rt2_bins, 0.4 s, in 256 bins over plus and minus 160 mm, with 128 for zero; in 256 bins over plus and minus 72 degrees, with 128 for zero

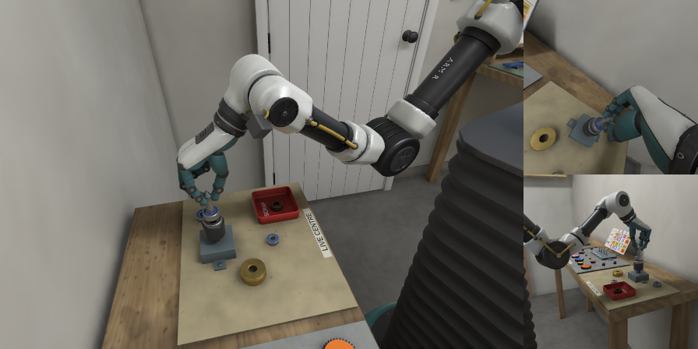R 568 -306 148, 3 0 -100, 96 -26 3, 6, tips 15 34 124, 24 54 126, 6 55 125, -10 43 56, -22 41 51. Base. Camera 659 123 492, -35 -73 -58, -88 47 -5

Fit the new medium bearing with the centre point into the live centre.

0 128 128 127 128 128 128 255 128 128 128 128 128 128 128 128 128 128 128 128 128 128 128 128 128 128
